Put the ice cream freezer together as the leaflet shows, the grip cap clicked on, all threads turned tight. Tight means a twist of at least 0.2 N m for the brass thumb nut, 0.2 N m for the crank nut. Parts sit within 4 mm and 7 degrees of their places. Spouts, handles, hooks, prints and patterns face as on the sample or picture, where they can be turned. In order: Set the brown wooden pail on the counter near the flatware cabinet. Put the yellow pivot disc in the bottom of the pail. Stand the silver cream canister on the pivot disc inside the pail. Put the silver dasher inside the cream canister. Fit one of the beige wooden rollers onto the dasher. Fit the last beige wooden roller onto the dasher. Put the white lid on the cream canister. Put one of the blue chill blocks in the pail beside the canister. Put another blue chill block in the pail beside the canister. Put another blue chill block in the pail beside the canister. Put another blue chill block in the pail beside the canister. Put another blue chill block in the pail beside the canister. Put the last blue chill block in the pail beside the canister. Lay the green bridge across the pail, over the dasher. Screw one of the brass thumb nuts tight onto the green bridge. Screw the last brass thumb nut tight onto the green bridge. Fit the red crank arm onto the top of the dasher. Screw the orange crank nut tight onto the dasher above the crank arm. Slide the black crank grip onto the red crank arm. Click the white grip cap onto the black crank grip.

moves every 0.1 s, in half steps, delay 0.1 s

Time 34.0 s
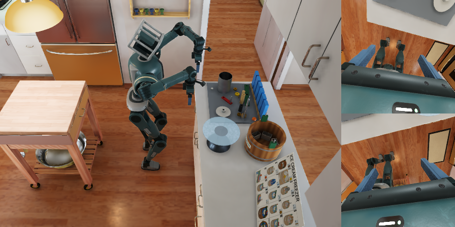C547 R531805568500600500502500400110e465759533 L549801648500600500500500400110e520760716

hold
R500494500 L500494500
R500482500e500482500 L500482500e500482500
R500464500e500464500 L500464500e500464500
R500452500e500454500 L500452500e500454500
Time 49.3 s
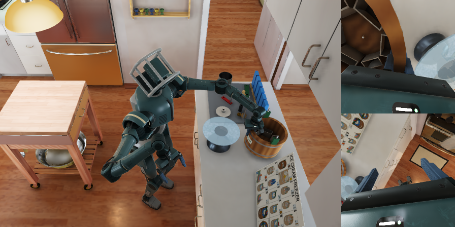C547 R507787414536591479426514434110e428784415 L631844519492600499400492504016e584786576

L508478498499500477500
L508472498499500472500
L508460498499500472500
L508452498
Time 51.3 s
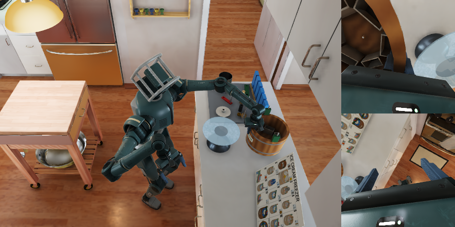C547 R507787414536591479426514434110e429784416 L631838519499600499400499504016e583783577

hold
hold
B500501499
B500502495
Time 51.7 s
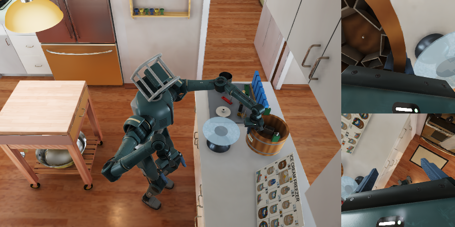C547 R507787414536591479426514434110e429784416 L631838519499600499400499504016e583783578

B500502494
hold
L505476498500500479500
hold
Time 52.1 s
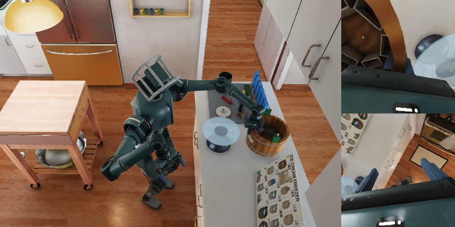C547 R506787414536591479425514435110e427784417 L631838518499600499400499505016e584783577

hold
hold
L496466500
L492448498
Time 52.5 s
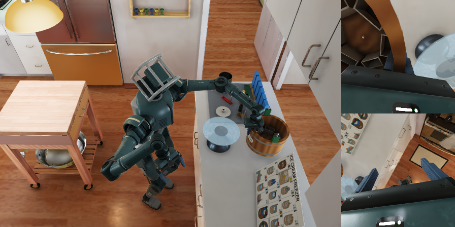C547 R506787414536591479426514435110e427784417 L631838518499600499400499505016e584783577

L493416492499500481500
L491390484
L478380470
L463386459
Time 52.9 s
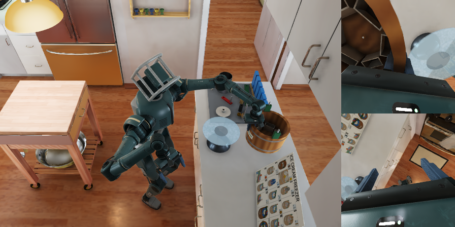C547 R506787414536591479426514435110e428784417 L627825516499600499400499505016e582778577

L448402449e477458463
Re500500500 L439418441e475460459
L431436435e478460465
L427446433497500480500e481458467
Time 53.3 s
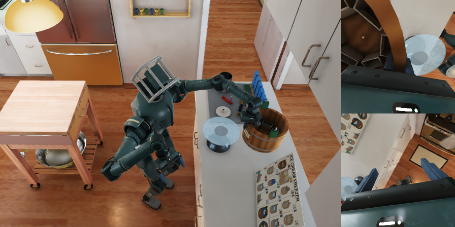C547 R506787414536591479425514435110e428785417 L615810505499600500400499505016e577772569

L425462432e481466464
L424470431e476470460
L423478428e474474456
L423482428e471476452
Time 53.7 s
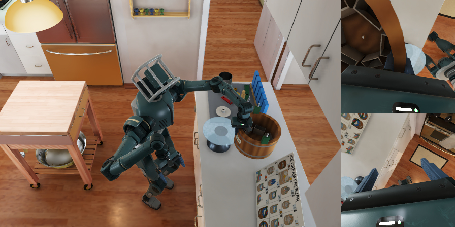C547 R506787414536591479426514435110e427784418 L598806490499600500400499504016e573768561

L424484431497500480500e468478451
L422486430e462480445
L422486430e455484441
L422492430e449488438
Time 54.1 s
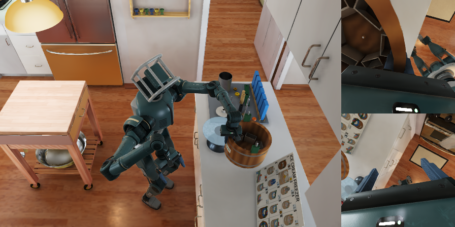C547 R506787414536591479426514435110e427784418 L581807475500600500400500504016e567768550

L424506434e450494441
Re505504496 L431522439e454502446
L445544450e467512457
L459564462e479520468
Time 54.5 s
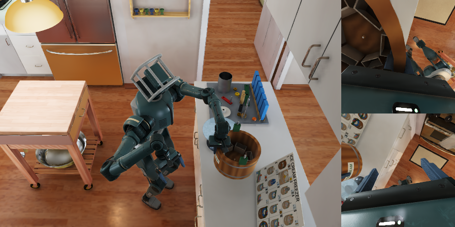C547 R505787414536591479426515435110e427784417 L564814461500600499400500504016e558770537

L476580478e493524480
L488584489e501526489
L499586497e504526493
L504578502e503524495
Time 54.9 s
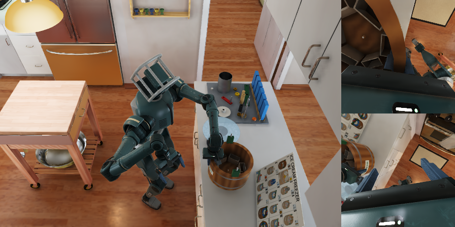C547 R506787414536591479426515435110e427784417 L559834456500600499400500504016e558779532

L504556505e500514496
L504526502e497500494
L504500500e492480493
Le491476495
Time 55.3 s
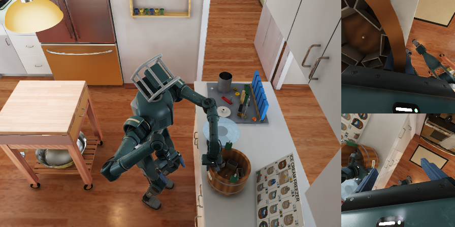C547 R506787414536591479426515435110e428784417 L559848456499600499400499504016e560787532

Le491478495
Le489480494
Le489478494
Le489478494
L504478500
L504476500e491476495
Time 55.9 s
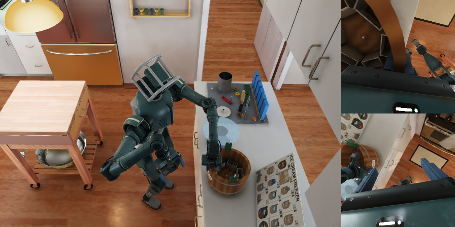C547 R506787414536591479426515435110e427784417 L559849456500600499400500504016e560787532

L507476499e491478495
Le491480495
Le491478495
Le491478495
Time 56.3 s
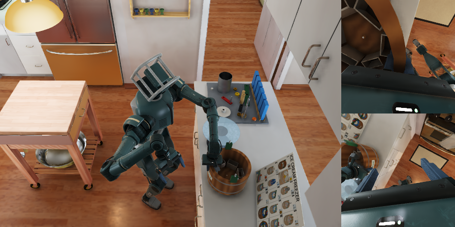C547 R505787414536591479426515435110e427784417 L560848456500600500400500504016e560786532

Le491478495
Le492478498
L503482499
L503490499e491482495
L503500499e492490493
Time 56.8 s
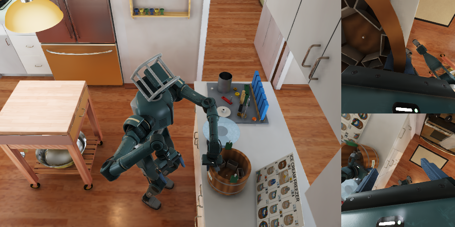C547 R506787414536591479426515435110e427784417 L559848456500600499400500504016e560786532

L502506501e494492494
L502508501e494492494
L504504500e493490496
L504498500e492486493
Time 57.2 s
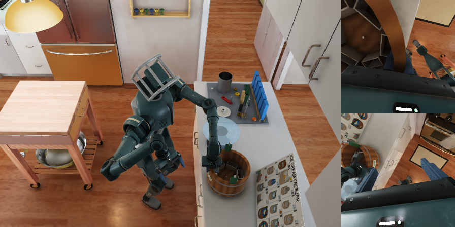C547 R506787414536591479426515435110e427784417 L559853456500600499400500504016e560788532

L503492499500500479500
L503490499e491484495
hold
hold
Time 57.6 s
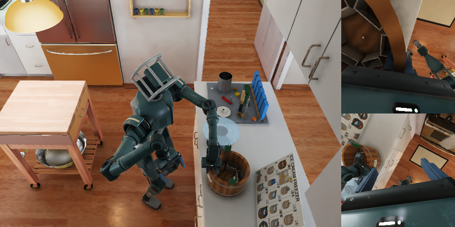C547 R505787414536591479426515435110e427784417 L559855456501600500400501504016e560790531

hold
L503496499500500500524e493486496
hold
hold
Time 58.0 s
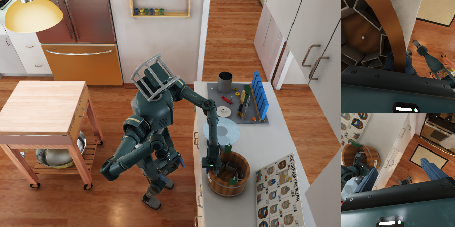C547 R505787414536591479426515435110e427783417 L560855456498600499400498504018e560790531

L499506502
hold
hold
hold
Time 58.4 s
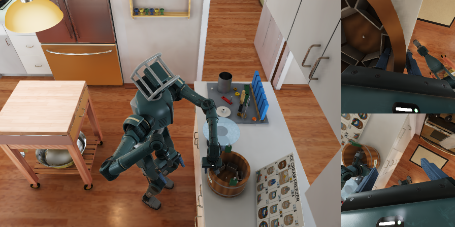C547 R505787414536591479426515435110e427783417 L560855456500600499400500504040e559788531

hold
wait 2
L498502499
L496504500
hold
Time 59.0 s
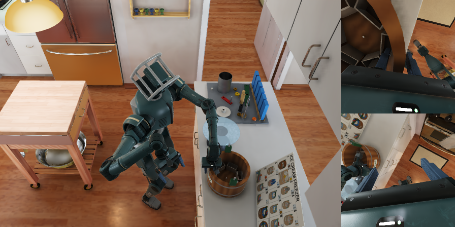C547 R505787414536591479426515435110e427783417 L560855456500600500400500504040e559788531

hold
hold
L500484500
L502464501
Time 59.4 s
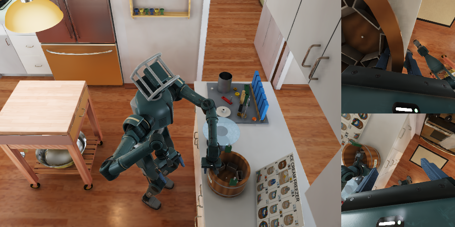C547 R505787414536591479426515435110e427783417 L559856456500600500400500504040e559789531

L503434506500496500500
L507414517500490500500
L516410538498478499500e520436543
L525418559498466499500
